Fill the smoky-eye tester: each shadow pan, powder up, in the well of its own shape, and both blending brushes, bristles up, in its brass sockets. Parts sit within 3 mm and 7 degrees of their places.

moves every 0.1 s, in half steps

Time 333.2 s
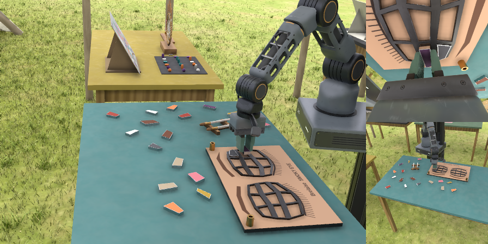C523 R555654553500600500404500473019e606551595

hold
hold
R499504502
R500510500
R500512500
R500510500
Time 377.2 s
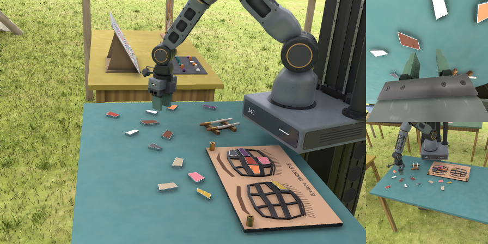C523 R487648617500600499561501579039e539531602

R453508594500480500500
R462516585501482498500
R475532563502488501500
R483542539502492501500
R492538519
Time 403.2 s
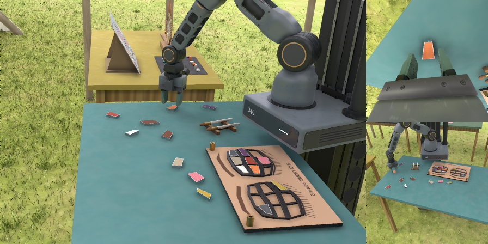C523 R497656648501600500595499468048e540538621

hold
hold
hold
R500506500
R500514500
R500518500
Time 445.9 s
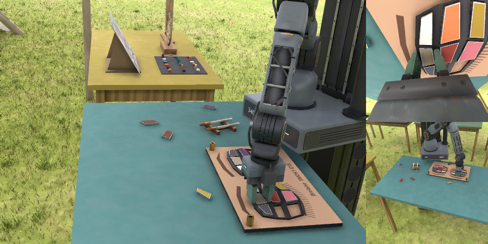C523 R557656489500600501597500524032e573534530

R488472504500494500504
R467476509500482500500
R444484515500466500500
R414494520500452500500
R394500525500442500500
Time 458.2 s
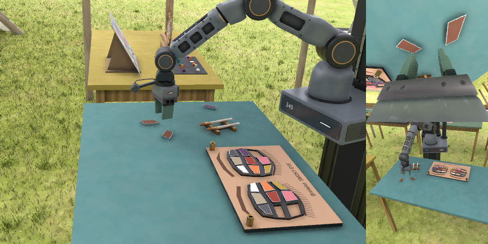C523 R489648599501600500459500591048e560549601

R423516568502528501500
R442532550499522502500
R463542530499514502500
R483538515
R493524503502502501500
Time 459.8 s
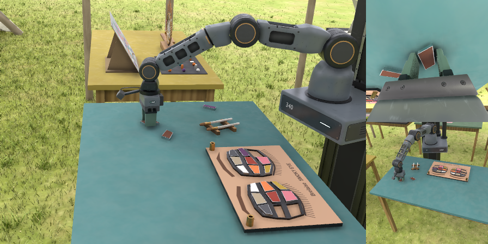C523 R478661609501600500472500596036e553573607

R500500500500500500463
hold
hold
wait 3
R500492500
R501482498
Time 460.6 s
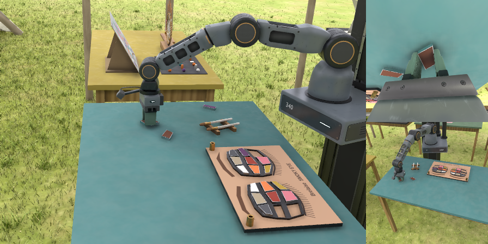C523 R478660609501600500472500596030e553572607

R502458497
R506442492500504500500
R521444473500512500500
R538460451500522500500
R558478425500532500500
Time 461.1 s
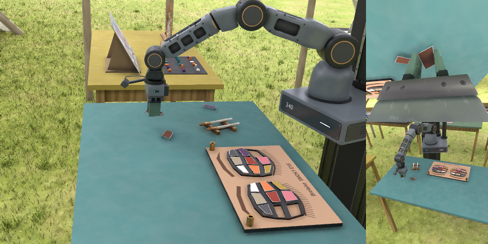C523 R483648602500600500483500599030e556558604

R573492407500540500500
R581500398498544499500
R582500396498544499500
R582498396498544499500
R580500395501544498500
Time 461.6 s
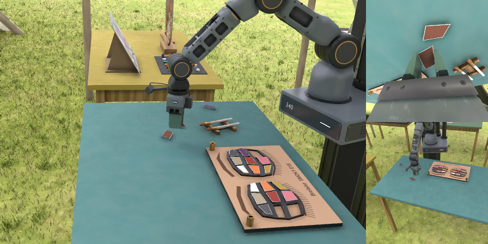C523 R504648575500600500522500598030e565542591

R580500395499544497500
R579500397498544499500
R581498398498546499500
R582500396500546500500
R580500395500546500500
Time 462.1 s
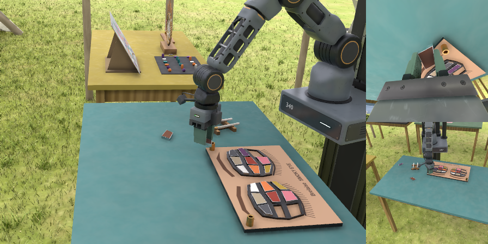C523 R525648548500600501559499581030e575535577

R580500395498544499500
R579500397498544499500
R579500397498544499500
R580500395500546500500
R580500395500546500500
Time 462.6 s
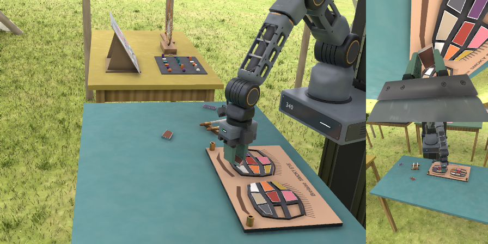C523 R546648521500600501586500551030e585534563

R579500397498544499500
R579500397498544499500
R580500395498546499500
R580500395500546500500
R579502401500544500500
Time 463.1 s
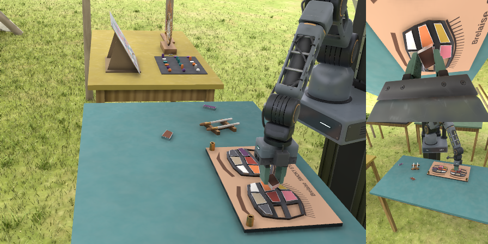C523 R567648494500600501599500513030e597539549

R571506408498540499500
R555520429498530499500
R536532454498520499500
R516530477
R503520492499504502500
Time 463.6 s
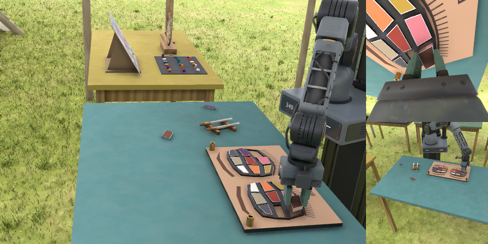C523 R578653481500600500600500493030e603548540

R500510500
R500504500500500500500
hold
R499498502
R499500502
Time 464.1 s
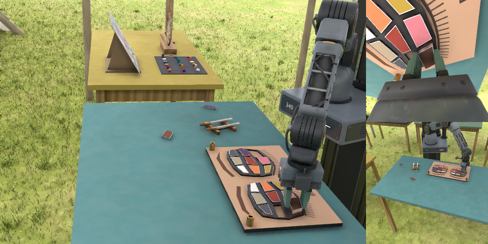C523 R578654481500600500600500493030e603549540

R500504500
R500510500
R500510500
R500510500
R500508500
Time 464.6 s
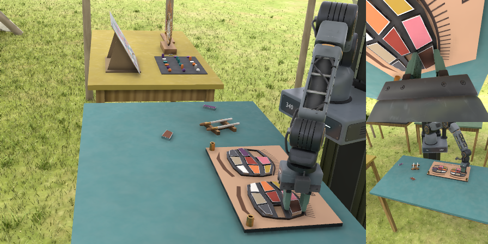C523 R578657481500600501600500493030e602550539

R500508500
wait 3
R500500500500500500510
R500500500500500500504
hold
hold
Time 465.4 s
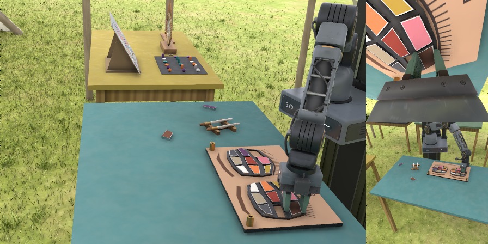C523 R578657481500600500600500493032e602551539

hold
hold
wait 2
R500492500
R499482502
R498464503
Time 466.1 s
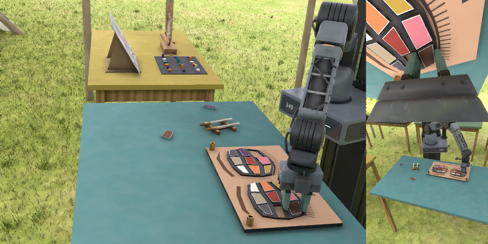C523 R578656481500600500600500493034e602550539

R494454508500500500513
R480460525500502500500
R462476549
R441490573500504500500
R429496592500504500500
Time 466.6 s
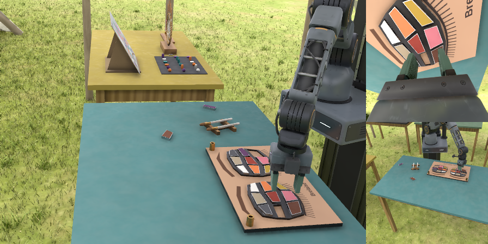C523 R570648490500600500600500491047e599541546

R423500600500506500500
R419500602
R419500602500504500500
R421500603502506501500
R421500603502506501500
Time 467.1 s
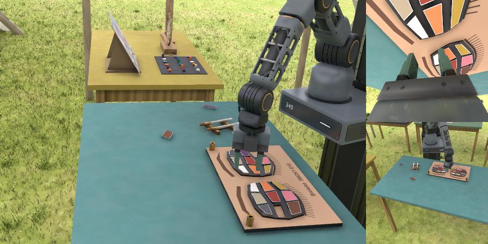C523 R550648517500600500599500487047e588535559

R419500602502504501500
R418500604500504500500
R418500604500506500500
R419500602
R419500602503504499500
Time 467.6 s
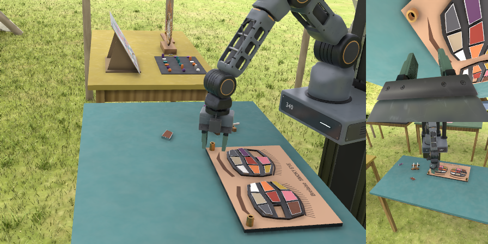C523 R529648543500600499598499483047e577535573

R419500602502506501500
R421500603502506501500
R420500605502504501500
R419500602502504501500
R422504597500504500500
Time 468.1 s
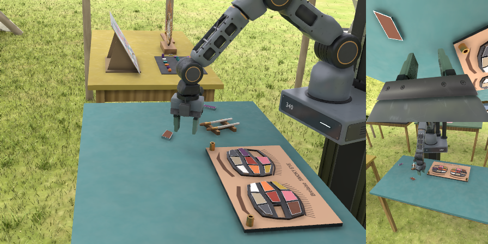C523 R508648570500600500598500478047e567540587

R430512590500504500500
R446530570500504500500
R464544546
R484540520502502501500
R494526506
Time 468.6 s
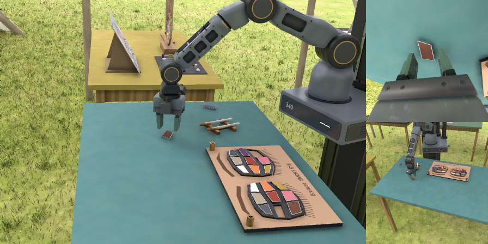C523 R495655586501600500597499476047e560551595

R498512499
hold
hold
hold
R501506498
R501512498
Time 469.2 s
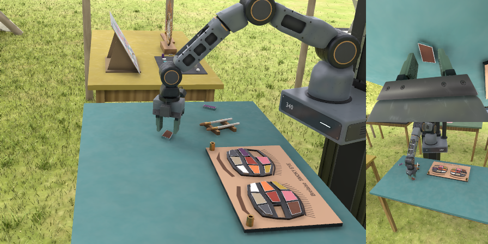C523 R495657586500600500597500475047e559552595

R500516500
R500516500500500500460
R500512500500500500460
R500508500500500500460
hold
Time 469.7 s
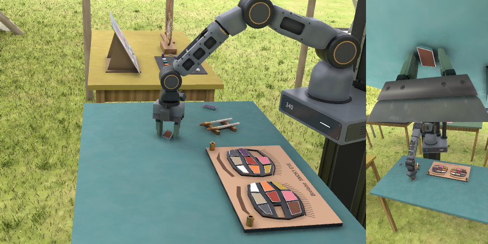C523 R495661586500600500597500475046e558555595

R500502500500500500460
R500500500500500500463
hold
hold
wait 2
R500492500
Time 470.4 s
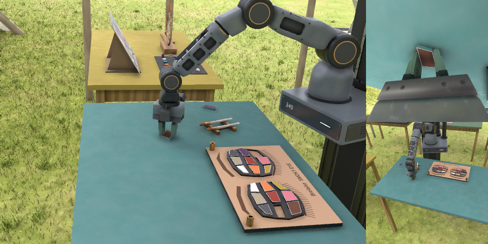C523 R495661586500600500597500475029e558555595

R500482500
R501460498
R507444497500498500500
R528444487500492500500
R552458477500486500500
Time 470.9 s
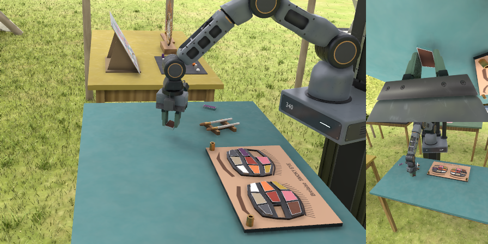C523 R499650584500600500598500479029e562546595

R581476463500480500500
R602490453500474500500
R614498449501472498500
R615500447499470497500
R616502446498470499500
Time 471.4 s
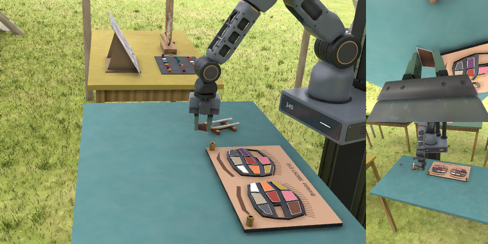C523 R526647572500600500600500503029e574531588

R616502446500470500500
R618500447500470500500
R615500447499470497500
R611504450499472497500
R602508453500474500500
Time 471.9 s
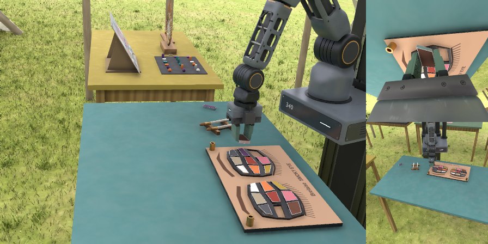C523 R556648558500600500596500529029e587523579

R577520465500480500500
R549530478498486499500
R522530488
R508520496
R501510498
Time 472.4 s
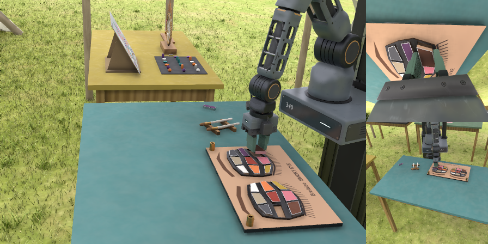C523 R565654554500600500593500537029e589524573

hold
hold
hold
R499504502
R499510502
R500512500
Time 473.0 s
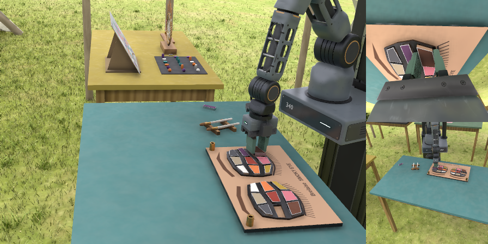C523 R565655554500600500593500537029e588525572

R498510499
R500508500
R500508500
hold
hold
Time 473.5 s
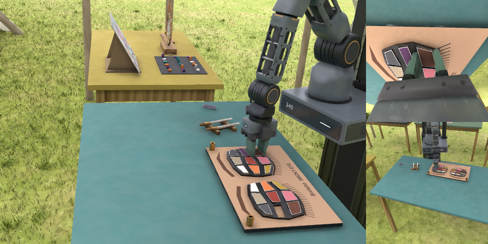C523 R565657554500600500593500537029e587527571

hold
R500500500500500500510
R500500500501500498504
hold
R500500500500500500500
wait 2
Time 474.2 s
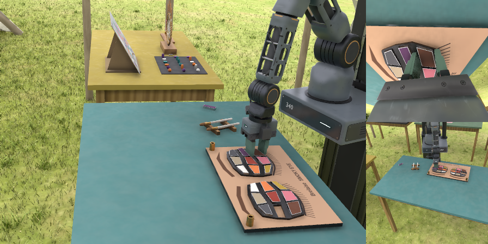C523 R565657554500600500593500537033e587527571

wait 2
R500494500
R499488502
R498478506
R495470514500496500503
R490476537500492500500
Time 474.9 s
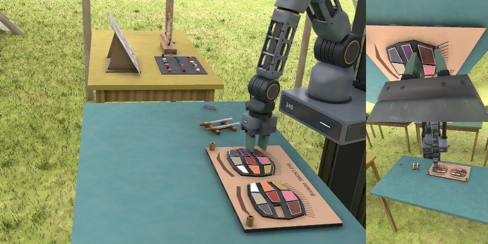C523 R565653556500600500593500538033e589524574

R482486563500486500500
R470494591500482500500
R467498610502478501500
R464500618502474501500
R464500621500474500500
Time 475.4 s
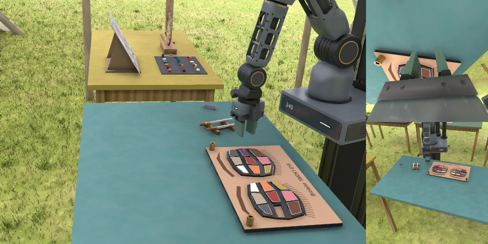C523 R558651579500600500585500553036e585521589

R464500621500474500500
R463500622503474499500
R463502622503474499500
R463502622502474501500
R463500622502474501500
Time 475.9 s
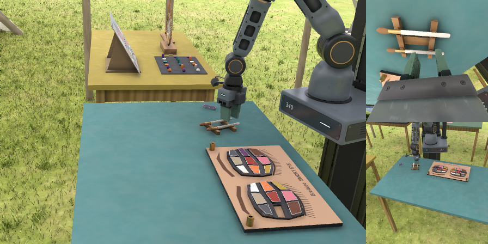C523 R548651610500600499570500571036e580523608

R463500620503474499500
R462500621503474499500
R464502621502476501500
R464502618502476501500
R467508610502476501500
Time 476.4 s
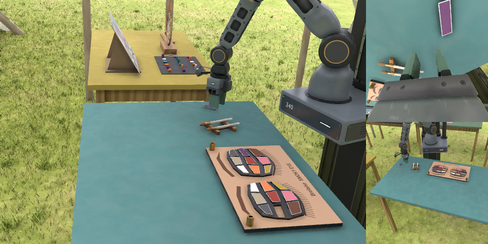C523 R539651641500600499553501585036e579528626

R472518588501482498500
R481526560501488498500
R490522529
R495516511502496501500
hold
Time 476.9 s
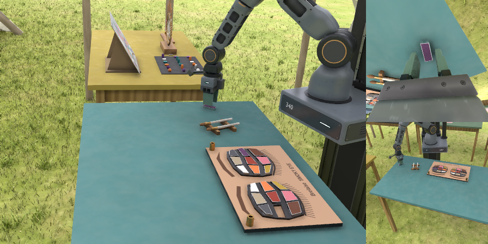C523 R535656654501600500543500590036e576535634

hold
hold
R500506500
R500514500
R500518500
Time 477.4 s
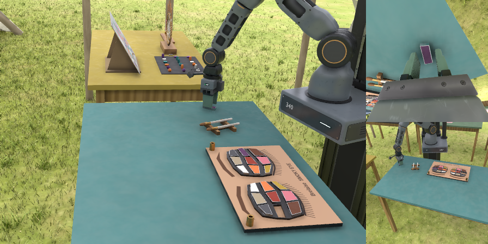C523 R535658654500600500543500590036e575536634

R500516500500500500463
R500512500
R500508500
hold
hold
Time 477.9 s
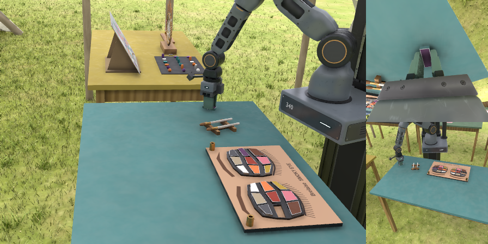C523 R535661654500600500543500590019e574538635

hold
hold
R500492500
R501482498
R502464494
R502454482500496500500
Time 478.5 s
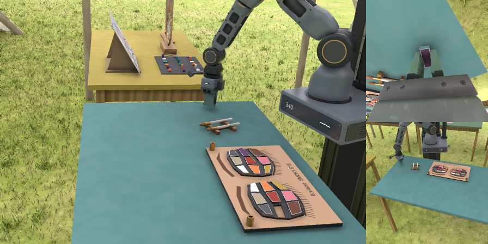C523 R535655654500600500543500590018e575535633

R507462454500484500500
R514478425500474500500
R519492397500466500500
R523498380500460500500
R524500371498456499500
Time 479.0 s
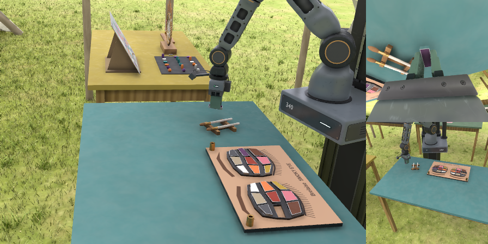C523 R539651630500600501516499599018e578527621

R525500370498456499500
R524500371498456499500
R524500371498458499500
R524500371498458499500
R525500370499456502500
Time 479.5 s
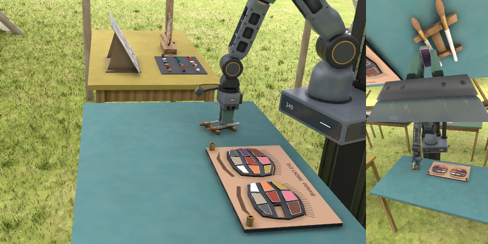C523 R546651597501600501478499597018e579524602

R525500370499456502500
R525500370498456499500
R523500369498456499500
R523500369498456499500
R523500369498456499500
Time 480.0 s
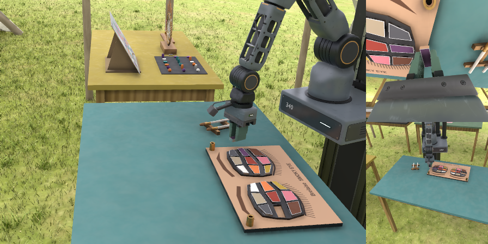C523 R552651563500600501442499581018e584524582

R523502369498456499500
R522500370498458499500
R523500369498458499500
R523500369498456499500
R525502370498456499500
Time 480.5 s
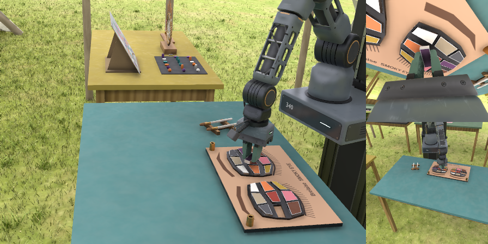C523 R558651530500600501415500553018e589529565

R523500369499456502500
R523500369499456502500
R523500369498456499500
R522500370498458499500
R521502372498458499500
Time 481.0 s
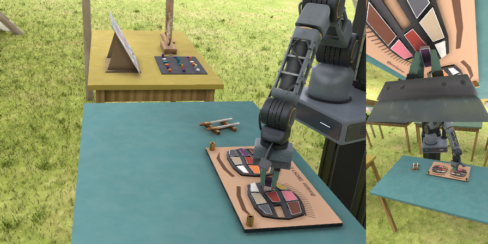C523 R565651496500600501401500516018e595540549

R523504380498460499500
R519508404497468501500
R511512433499478502500
R505512465500488500500
R500510486
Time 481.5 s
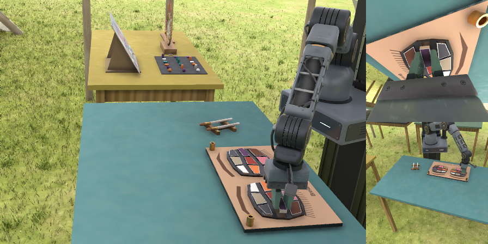C523 R568654478500600501400500494018e598554539

hold
hold
hold
R500504500
R500510500
R500512500
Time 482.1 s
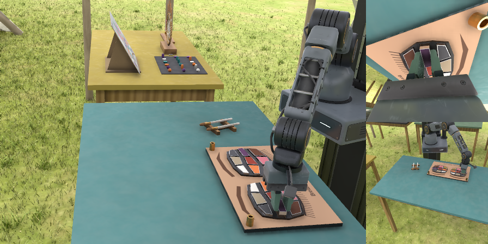C523 R568655478500600501400500495018e598555539

R500510500
R500508500
R500508500
hold
hold
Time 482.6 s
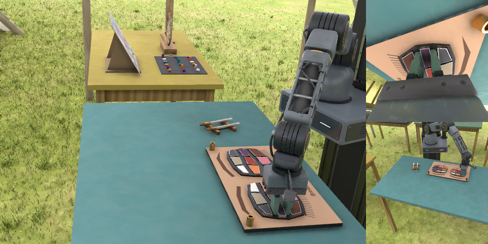C523 R568657477500600501400500495018e598557538

hold
R500500500500500500510
R500500500500500500505
hold
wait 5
R499494502
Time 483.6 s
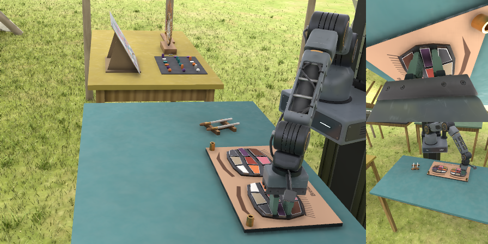C523 R568657477500600501400500495023e598557538

R499486502
R498474506
R498466518502504501505
R490472547504512501500
R484486578510520499500
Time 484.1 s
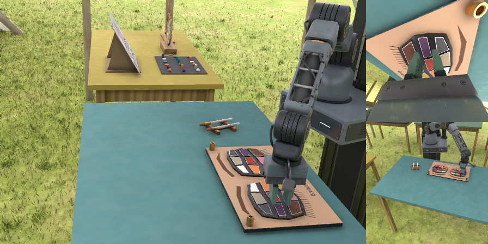C523 R567651482500600502400500498028e598550541

R478496608513526499500
R476498626516530498500
R474498632518532498500
R473500634519532496500
R475500633518534495500
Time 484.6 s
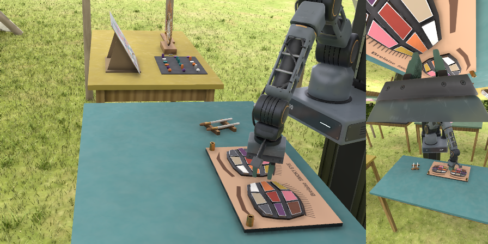C523 R561651513504599515403500524028e592539552

R474500635516534494500
R475498633516532494500
R475498633517532492500
R475498633517532492500
R475500633516534491500
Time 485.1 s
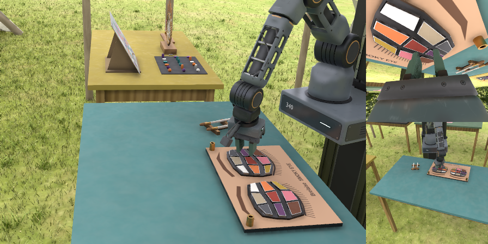C523 R555650547516595525414500552028e584533566

R477500631515534488500
R477500631515532488500
R475498630515532488500
R477498631513532487500
R476498629511532488500
